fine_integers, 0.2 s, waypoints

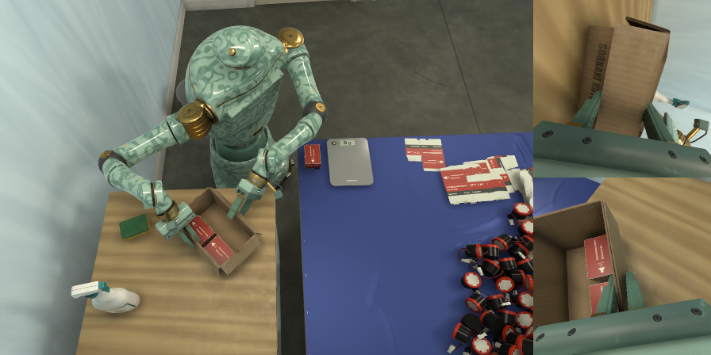R 432 -526 231, 59 -2 -81, -2 -100 0, 14. L 464 -371 223, 13 -89 -44, 0 -45 89, 62. Camera 888 -550 1345, -36 27 -89, 71 70 -7
43167,-52597,23086,29752,-330,9755,1420,46367,-37054,22331,20317,765,1289,6190

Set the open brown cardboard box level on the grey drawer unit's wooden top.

43140,-52611,23206,29803,-384,9705,628,46373,-37023,22363,20365,638,1303,5357
